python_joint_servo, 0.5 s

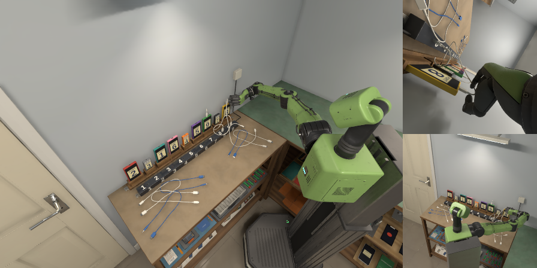R joints -14 78 37 85 -12, 414 -658 192, 99 -10 -13, 10 99 0, 9, tips 18 29 107, 18 64 108, 7 43 74, -10 40 66. Torso joints 694. Base. Camera 510 489 1041, 6 -70 -72, -100 -5 -3
arm.servo_j([-0.239, 1.370, 0.642, 1.487, -0.217])
arm.gripper.move(0.009)
arm.move_thumb(0.018, 0.029, 0.107)
arm.move_index(0.018, 0.064, 0.108)
arm.move_middle(0.007, 0.043, 0.074)
arm.move_ring(-0.010, 0.040, 0.066)
torso.move(0.694)
base.move(0.000, 0.000, 0.000)

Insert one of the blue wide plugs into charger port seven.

arm.servo_j([-0.227, 1.400, 0.376, 1.842, -0.181])
arm.gripper.move(0.010)
arm.move_index(0.017, 0.064, 0.108)
arm.move_middle(0.007, 0.043, 0.075)
arm.move_ring(-0.010, 0.041, 0.067)
torso.move(0.697)
